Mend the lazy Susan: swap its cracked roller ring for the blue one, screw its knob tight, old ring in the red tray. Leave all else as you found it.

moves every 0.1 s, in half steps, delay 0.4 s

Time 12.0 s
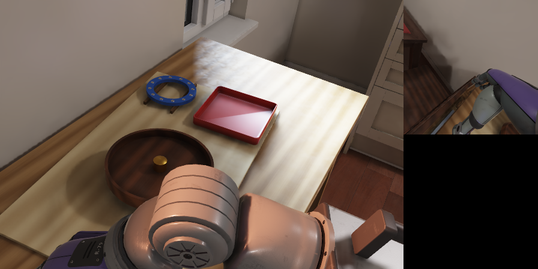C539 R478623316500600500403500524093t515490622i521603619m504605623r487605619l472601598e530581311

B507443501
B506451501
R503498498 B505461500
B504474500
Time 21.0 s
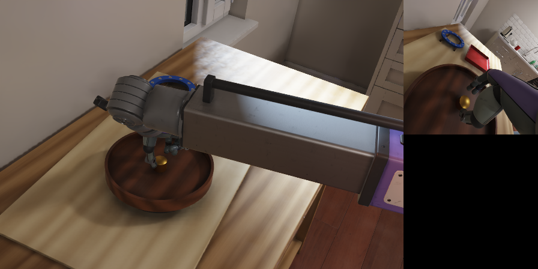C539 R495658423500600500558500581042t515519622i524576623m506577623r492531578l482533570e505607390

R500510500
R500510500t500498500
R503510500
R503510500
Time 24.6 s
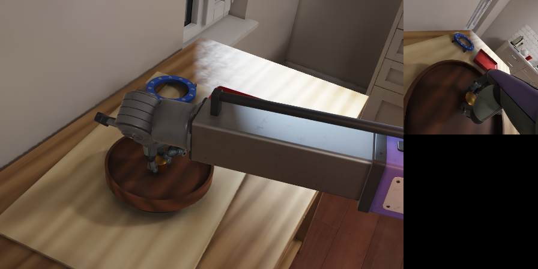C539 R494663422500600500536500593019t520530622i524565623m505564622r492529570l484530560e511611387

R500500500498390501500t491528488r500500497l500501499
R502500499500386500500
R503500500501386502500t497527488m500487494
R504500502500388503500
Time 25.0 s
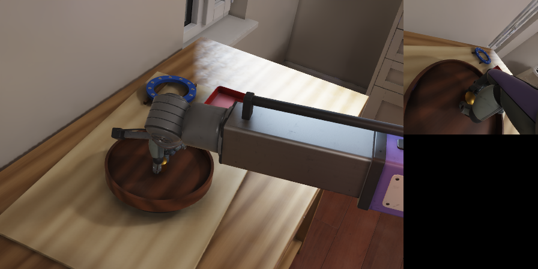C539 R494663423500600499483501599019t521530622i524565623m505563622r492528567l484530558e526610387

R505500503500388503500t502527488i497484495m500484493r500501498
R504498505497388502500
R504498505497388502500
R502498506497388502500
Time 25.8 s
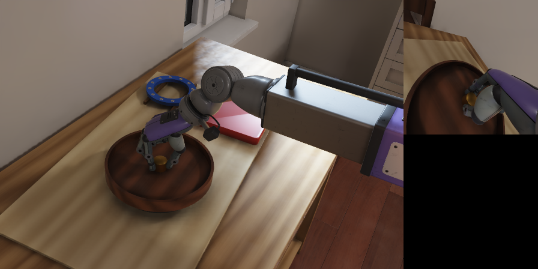C539 R494663422501600501401501485019t513530622i524563623m506566622r492529564l483531556e541610415

R500496503497408500500t501515495i499492498m499493497r500500499
R500498503497444500500t499500500i500499500m499500500r501500500
Ri500500499m500501500
R500498500499500498500t498499500i499500500m500501500
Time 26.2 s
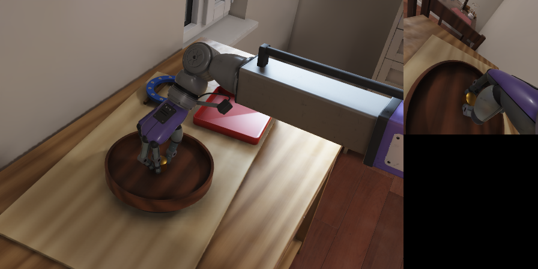C539 R494663422500600501440501420020t514529622i524563623m507565623r492528564l483531556e528610431

R503498500499532498500i499500499m500501499
R503498500499574498500t498499499i499501499m500501499r499500500
R503498500500606500500t499496499i500505499m500505499r499500501l500500501
R503498500500620500500t500493499i499508499m500508500r499500504l500500502
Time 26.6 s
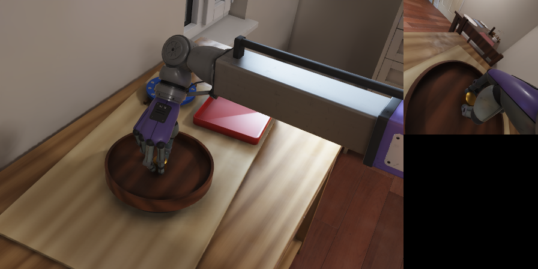C539 R494663423500600500461500408024t515527622i525565623m506567623r493528565l483531557e522611434

R502498499501620502500t501495500i499509498r499502509l499500508
R502496499501620502500t501498501i500504499m500502501l500499508
R502496499503620500500r500501505l499501509
R502496499503618500500i500498501m500498501r500501503
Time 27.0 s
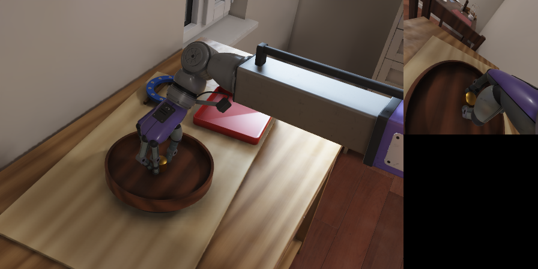C539 R494663423501600500414501449032t513524621i524570624m506572622r492528566l483531557e536611425

R500496497504616502500t501501500r500501503l500502505
R500496497504616502500m500499500l500501502
R500496497503614500500r500501502l500501502
R500498500503618500500l500501502
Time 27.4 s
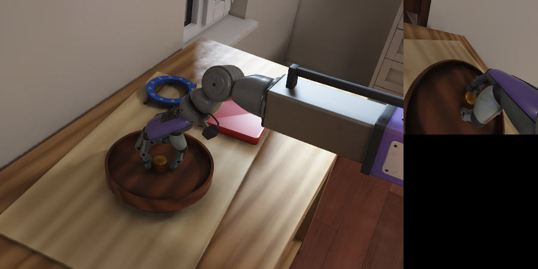C539 R494663423501600499404502528037t514521622i524574623m506574623r492530575l482531567e543610406

R498498501504622499500
R498496501503624498500
R500496500503622498500t500503500i500495500m500497500
R501496502500622497500t500505500i500493500m500495500
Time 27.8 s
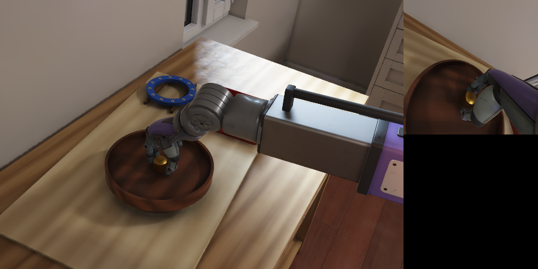C539 R494663422500600498452501588035t515522622i524573623m506573623r492531578l482532569e534610390

R501496502500604497500i500493500m500495500
R500496500502560496500t500505500i500493500m500495500
R502498499500522497500t500501500i500493499m500495500
Rt500499500i500498500m500495500
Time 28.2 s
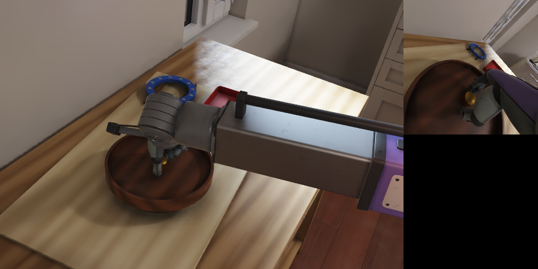C539 R494663422498600499534501594030t515524622i524569623m506570623r492532578l482533570e513610387

Rt501505499i499496499m500498499
R502498499500496497500t502517495i498491498m500494497r500499497l501499498
R502498499500462500500t503527490i498485497m499489495r500499496l501499496
R502498499500418500500i498485496m499488495r500499496l502499496
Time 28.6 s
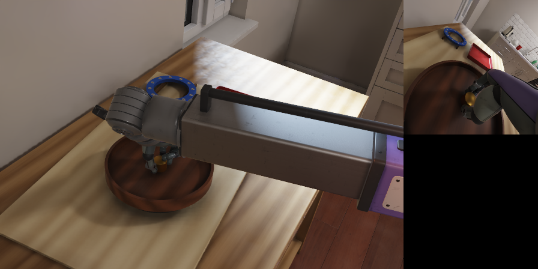C539 R494663423499600500558500581024t515526622i524565623m506566624r492532578l482533570e505610389

R504496499500390500500t502520493i498487497m500490496r500499496l502500496
R503496500500380500500t502522492i497486497m500489496r500499496l502500496
R503496500500378503500t501521492m500490496r500499496l501499496
R504496499500378503500r500499496l501499496
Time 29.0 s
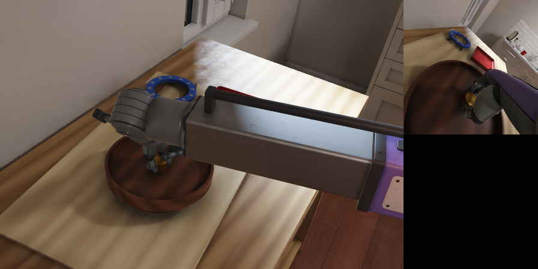C539 R494663423500600500535500594020t515529622i525564623m506565623r492531575l482532567e512611387

R504496499500382503500i498487497r500499496l500499496
R504496499500384503500
R504496499500386503500t502520493r500499496l500500498
R504496499500386503500r500499496l500501498
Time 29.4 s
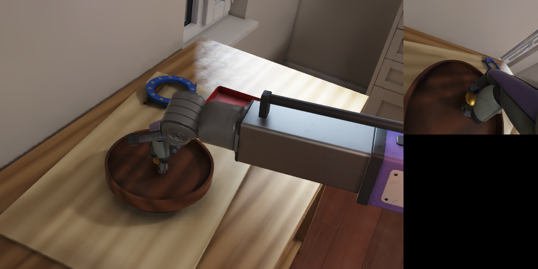C539 R494663423501600499454501589020t515529622i524564623m506565623r492530571l484531562e533610390

R504496502498384501500
R504496502498382501500r500500497
R504496502498380501500
R503496500496378501500
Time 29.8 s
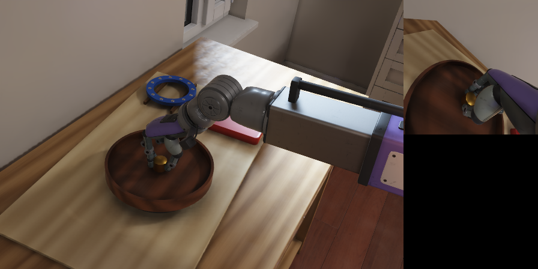C539 R494663422501600501405501530020t514529622i524564623m506566623r492528567l483531558e543610404

R503496500497378500500r500501498
R504496502497380500500t503519493i498489497m500491496r500500498
R504496502497404500500t501510497i499495499m500496498r500500499
R501496502496442498500t500501500i500501500m500501500r500500501
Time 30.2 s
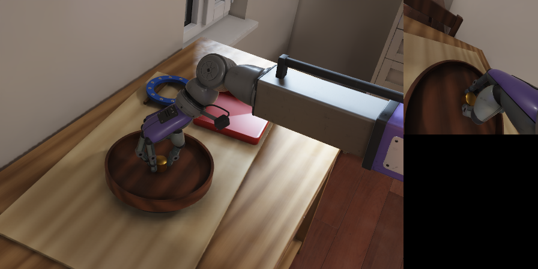C539 R494663422500600501413501450020t514529622i524563623m506565623r492528565l483531557e536610424

R503496500499480498500t500499500
R503496500499502498500m500501500
R503496500500536500500t500499500i499500500
R501498502500580500500t500499500i500501500m500501500
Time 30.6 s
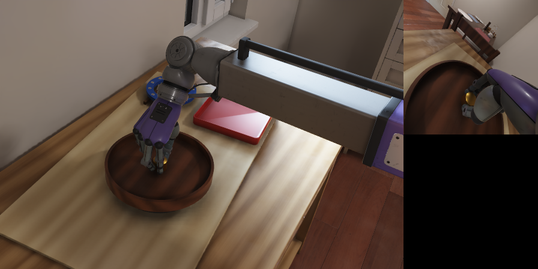C539 R494663422499600500460500408022t515528622i525564623m506566622r492529565l483531557e522610434

R503498500500610500500t500495500i500506500m500505500r500500501l500500501
R503498500500618500500t500495500i499510499m500507500r500500505l500499505
R502496499501620502500t500497500i499508499m500505500r499499506l500499507
R502496499501622502500i499503500m500501500r499502508l500500506
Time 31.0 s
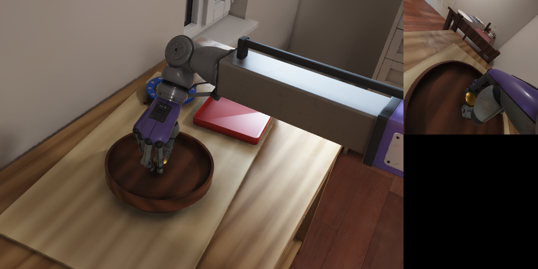C539 R494662423500600500440500420026t514526622i524566623m506568623r492529566l483531557e528610432

R502496499501620502500t501500500i500499500l500501504
R500498497503616500500r500502505l500501503
R500498497504614502500m501500500r500501504l499502507
R499496498504614502500
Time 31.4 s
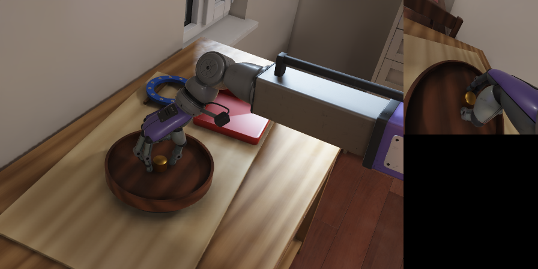C539 R494662423501600499400501490037t514522622i524575623m506574623r492528572l483530563e542610415

R499496498504616499500
R500496500503618498500
R500496500504620499500
R498496501504622499500
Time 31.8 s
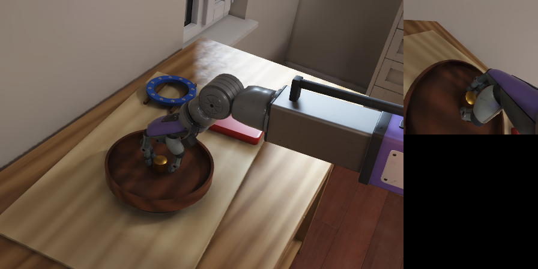C539 R494663422500600498423501564036t515522622i524573623m506573623r492531578l482532569e540610397

R498496501503622498500t500504500i500498500m500497500
R500498500500620497500t500505500i500496500m500495500
R500496500500600497500t500505500
R500496500500558497500t500505500i500496500m500495500
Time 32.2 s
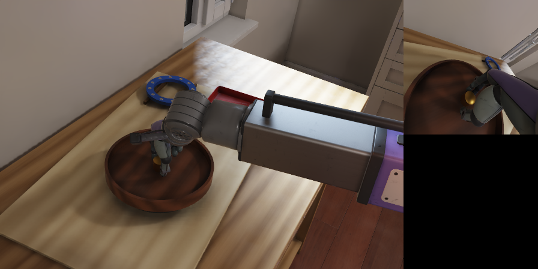C539 R494662422499600499495501600036t515522622i524573623m507573623r492531578l482533570e523610386

Rt500505500i500496500m500495500
Rt500499500i500496500m500495500
Ri500496500m499500500
R503498500499494498500t500506498i500499500m499498499
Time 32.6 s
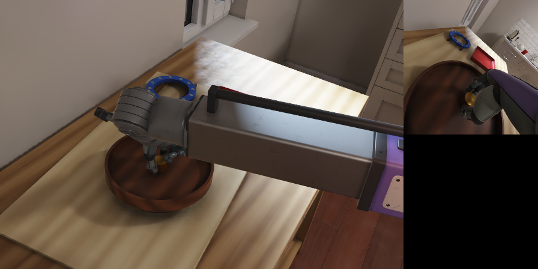C539 R494662423499600500557501582027t515527622i524569623m507568623r492531578l482533570e506610389

R502500499500458500500t501515496i499495499m499494498r500500497l501499498
R502498499500416500500t502522493i499492498m500490496r500499496l502499496
R503498500500386500500t501517495m500492497r500499496
R503498500500378500500t501518494i499490497m500490496r500499496l502499496
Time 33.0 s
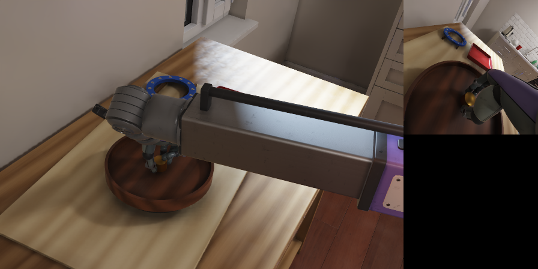C539 R494662423500600500557500582025t515526622i524566623m506566623r492531578l482533570e505610389

R503496500500378503500t501520493i498490497m500490496r500499496l501499496
R503496500500380503500t501521492i498489497m500489496r500499496l501499496
R503496500500380503500r500499496l501499496
R503496500500382503500r500499496l501500496
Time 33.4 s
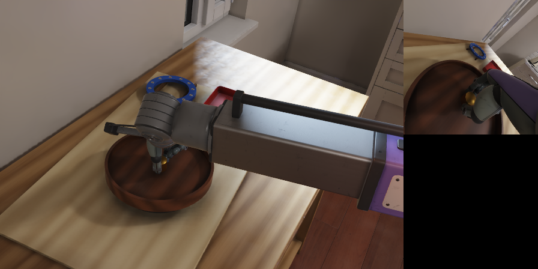C539 R494662422501600499493501600021t516529622i524566623m506565623r492530575l483531566e523610387

R503496500500384503500t501520493r500499496
R503496500500386503500r500499496l500500498
R503496500497384502500r500499496l500500498
R501496502497378502500
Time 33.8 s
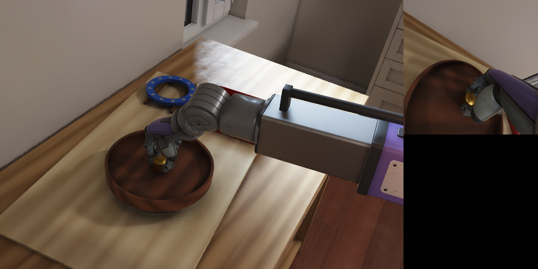C539 R494662422502600500422502563021t515530622i524566623m506565623r492529570l484530561e540610396

R501496502497378502500
R502496499498378501500r500501498l500501499
R502496499497378500500
R502496499497378500500t501518494i498490498m500490496
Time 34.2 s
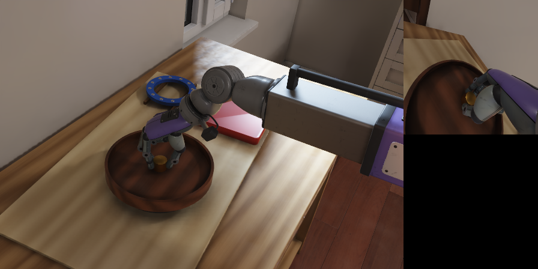C539 R494662423501600501401501488021t515530622i524566623m506565623r492528567l483530558e541610415

R502496499497406500500t501508497i499496499m500495498
R502496499497448500500t501500500i500501500m500501500r500499501l500499501
hold
R503496500499504498500t500500499i500501500m500501500
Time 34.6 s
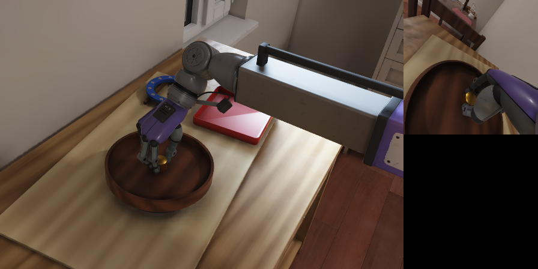C539 R494662423500600501442501418021t515529622i524566623m506565623r492528565l483531556e528610432

R500496500499542498500t500500499i500501500m500501500
R502498499500584500500t500499500i500502500m500502500
R503498498500612500500t500495500i500506500m500506500r500501502l500500502
R504498499500620500500t500494500r499502505l500500505
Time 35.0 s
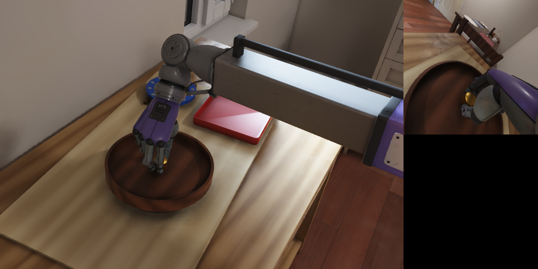C539 R494662423500600500461500408025t515527622i524567623m506567623r492528566l483530557e522610435

R502498499501622502500t500496500i500503500r499501505l500501510
R502496499503622500500t500499500r499503506
R502496499503620500500r500502505l500501505
R500496500504616502500r500501503l500501503
